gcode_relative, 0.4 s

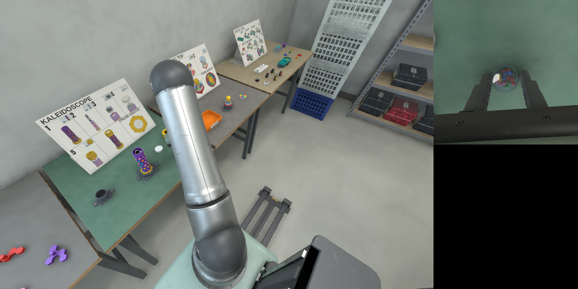R 496 -263 822, 0 0 -100, -50 -87 0, 40. Base. Camera -19 88 1538, 41 -52 -75, -79 -62 0

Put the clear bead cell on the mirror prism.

G91 G1 X0.0 Y0.0 Z6.9 A0.0 B0.0 C0.0 S29.3
